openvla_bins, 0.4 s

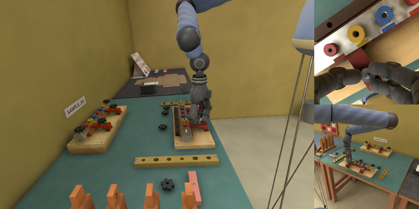R 188 79 780, 8 93 35, 63 -32 71, 11, tips 0 -19 159, 15 12 160, -15 16 160. Camera 426, -9 -93 -36

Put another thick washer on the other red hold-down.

128 133 129 128 128 128 0 128 128 128 128 128 128 128 128 128
